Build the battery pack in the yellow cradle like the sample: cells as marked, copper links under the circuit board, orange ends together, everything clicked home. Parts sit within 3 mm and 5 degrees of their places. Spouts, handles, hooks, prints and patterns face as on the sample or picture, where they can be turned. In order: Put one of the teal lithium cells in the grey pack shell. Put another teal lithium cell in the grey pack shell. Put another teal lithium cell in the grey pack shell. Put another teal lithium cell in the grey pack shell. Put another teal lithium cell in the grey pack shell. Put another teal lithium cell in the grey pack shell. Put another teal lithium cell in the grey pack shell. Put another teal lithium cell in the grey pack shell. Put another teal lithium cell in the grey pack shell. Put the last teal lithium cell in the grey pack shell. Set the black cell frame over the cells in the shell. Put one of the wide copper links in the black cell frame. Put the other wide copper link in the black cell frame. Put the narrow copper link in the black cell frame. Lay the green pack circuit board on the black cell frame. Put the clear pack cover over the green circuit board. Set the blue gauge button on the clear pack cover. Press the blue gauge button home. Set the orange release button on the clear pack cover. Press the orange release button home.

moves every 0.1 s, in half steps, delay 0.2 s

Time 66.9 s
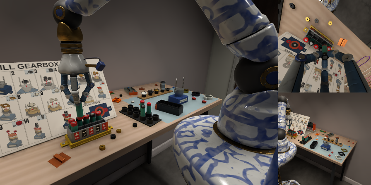C518 R445547362500600501431501428015t500485646i514508646m486508646e519450350

hold
R501506504498500501500
R502514506495502504500
R503528503
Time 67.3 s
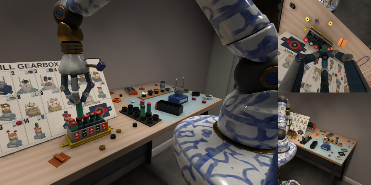C518 R446548362500600501431501427015t500485646i514508646m486508646e519450350

R503540501
R500548500
R498548501
R500540500
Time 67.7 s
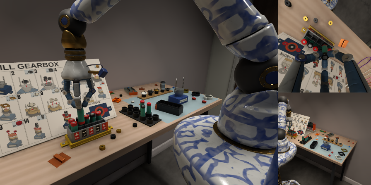C518 R446554363499600498431498428015t500485646i514508646m486508646e518451351

R500532500i480490488m520490488
R500522500
R500512500
hold
